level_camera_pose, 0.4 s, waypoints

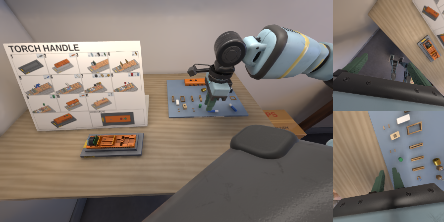R 163 343 339, -1 100 0, 3 0 100, 22. L -416 145 18, 0 100 0, 83 0 56, 110. Base. Head -34 48. Camera 410, 0 74 67, 100 0 0
R541586335499600500503500600022 L396536255500600500583500556110 B500500500 E500500

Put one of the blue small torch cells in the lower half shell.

R550591338500600500504500600022
